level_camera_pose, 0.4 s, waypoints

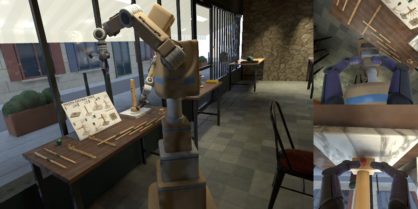R -212 522 1708, -42 86 30, -57 0 -82, 21, tips 0 -20 128, 0 18 128. L -312 124 1131, 0 100 0, -5 0 100, 22, tips 0 20 130, 0 -19 130. Base. Camera 582, -2 28 96, 100 8 0
R447630677458586530443500418021t500500500i500500500 L422531533500600500495500600022t500500500i500500500 B500500500

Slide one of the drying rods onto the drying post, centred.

R446626661453587517461497408016t500501502i500501502 Lt500500499
